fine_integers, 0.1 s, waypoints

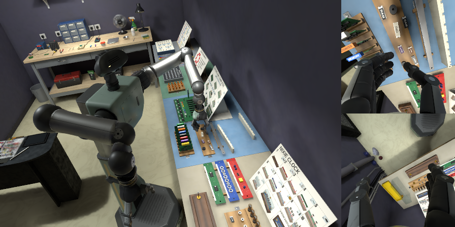R 429 -524 451, 0 0 -100, 0 100 0, 126, tips 0 -75 145, 23 74 147, 0 74 147, -23 74 147. L 432 274 141, -1 -1 -100, 100 1 -1, 22, tips 0 21 144, 23 -18 146, 0 -18 146, -23 -18 146. Base. Camera 789 -895 1188, -35 73 -59, 93 34 -13
42887,-52423,45097,-8,-31397,-37,12610,0,-7531,14509,2303,7364,14673,0,7364,14673,-2303,7364,14673,43230,27377,14094,-22038,-22360,202,2188,0,2120,14405,2303,-1838,14623,0,-1838,14623,-2303,-1838,14623,0,0,0

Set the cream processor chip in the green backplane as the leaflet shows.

42890,-52401,45094,-7,-31405,-19,12610,0,-7528,14510,2303,7360,14675,0,7360,14675,-2303,7360,14675,42600,32029,8887,-19578,-24559,227,2230,0,2163,14487,2303,-1874,14684,0,-1874,14684,-2303,-1874,14684,21,46,2
